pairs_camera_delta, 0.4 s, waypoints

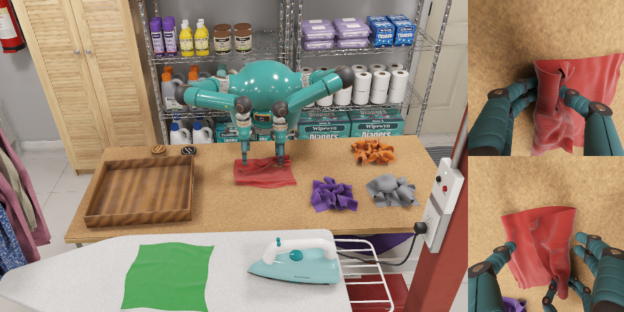R 48 -7 1754, 5 84 55, 5 -55 83, 94, tips 0 -58 146, 12 54 147, -12 53 147. L 204 14 1808, 5 89 46, -5 46 -89, 25, tips 0 25 144, 12 -18 146, -12 -16 147. Base. Camera 1102, -5 -81 -58

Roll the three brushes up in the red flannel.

R: position x=+16 y=-10 z=+20 rotation rx=+2.3 ry=-0.2 rz=+0.0 grip=-6 thumb thumb_x=+0 thumb_y=+4 thumb_z=+0 index index_x=+0 index_y=+0 index_z=+0 middle middle_x=+0 middle_y=-1 middle_z=+0 | L: position x=+0 y=+3 z=+1 rotation rx=+0.3 ry=+0.0 rz=+0.0 grip=-15 thumb thumb_x=+0 thumb_y=-12 thumb_z=-3 index index_x=+0 index_y=+11 index_z=-4 middle middle_x=+0 middle_y=+9 middle_z=-4 | base forward=+0 left=+0 turn_left=+0.0
